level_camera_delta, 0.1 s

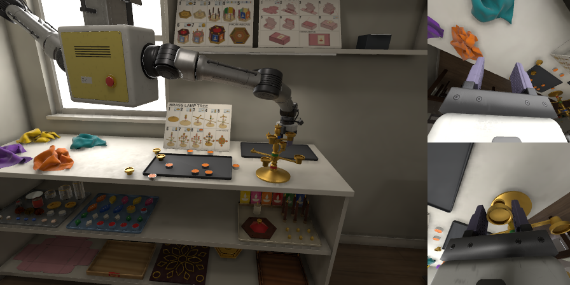R 375 427 1176, 0 100 0, 66 0 -76, 47. L -737 188 1406, 0 100 0, 95 0 31, 52. Base. Camera 570, 0 35 94, 100 -1 0

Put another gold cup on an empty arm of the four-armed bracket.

R500506501500500500495 L500500500 B500500500
